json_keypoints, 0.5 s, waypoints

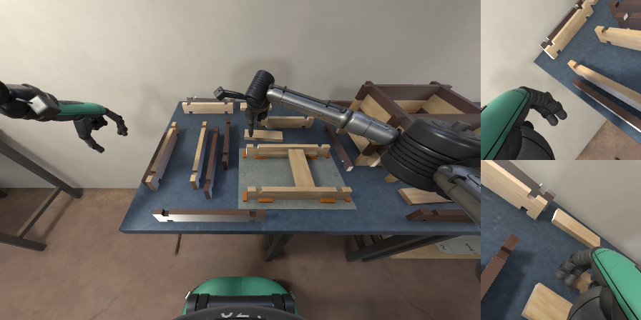R 631 -40 45, 1 0 -100, 99 -10 1, 58, tips 15 10 124, 24 83 125, 6 83 125, -10 40 66, -22 39 59. L 489 367 111, 0 0 -100, -94 33 0, 59, tips 15 -10 125, 24 -83 125, 7 -83 125, -10 -40 66, -21 -40 59. Base. Head 0 41. Camera 146 0 423, 65 0 -76, 0 -100 0
{"right": {"points": [630.2, -40.0, 164.6, 592.0, -36.4, 44.3, 670.0, -44.3, 44.9], "thumb": [15.0, 9.9, 124.2], "index": [23.8, 83.2, 125.4], "middle": [6.2, 83.4, 125.1], "ring": [-9.6, 40.4, 65.8], "little": [-21.7, 38.6, 59.3]}, "left": {"points": [488.7, 366.4, 231.3, 451.4, 380.0, 111.4, 525.6, 353.8, 111.2], "thumb": [15.1, -9.6, 124.6], "index": [24.0, -83.3, 125.4], "middle": [6.6, -83.3, 125.4], "ring": [-9.9, -40.2, 65.9], "little": [-21.1, -39.5, 59.0]}, "base": [0.0, 0.0, 0.000], "head": [0.001, 0.720]}

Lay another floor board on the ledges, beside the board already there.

{"right": {"points": [629.9, -39.6, 135.4, 598.8, -36.9, 15.5, 660.1, -43.6, 15.3], "thumb": [15.1, 18.5, 124.2], "index": [23.8, 74.0, 125.4], "middle": [6.2, 74.2, 125.1], "ring": [-10.4, 40.5, 65.4], "little": [-21.4, 38.7, 58.8]}, "left": {"points": [488.6, 365.9, 231.2, 451.3, 379.7, 111.4, 525.7, 353.3, 111.1], "thumb": [15.3, -9.0, 124.5], "index": [24.0, -83.4, 125.4], "middle": [6.6, -83.5, 125.4], "ring": [-10.0, -40.2, 66.0], "little": [-21.4, -39.5, 58.4]}, "base": [0.0, 0.1, 0.000], "head": [0.000, 0.718]}
